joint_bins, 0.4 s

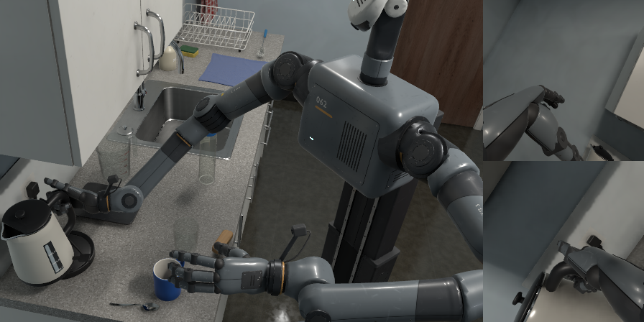R joints 27 45 -53 48 -68 -43 -118, 721 -432 219, 98 21 2, 21 -97 -10, 0, tips 67 95 79, 25 48 82, 6 37 62, -14 46 69. L joints 35 80 -48 110 -110 -11 -106, 575 95 456, 27 -93 -27, -92 -17 -34, 96, tips 17 13 122, 29 -106 123, 6 -107 125, -18 -107 121. Torso joints 941. Camera 928 633 1162, -50 -62 -60, -81 58 8

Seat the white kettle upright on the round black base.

129 125 125 120 122 127 137 0 128 128 128 128 128 128 128 128 127 128 128 128 127 128 129 129 129 128 127 255 128 128 128 128 128 128 128 128 128 128 128 128 128
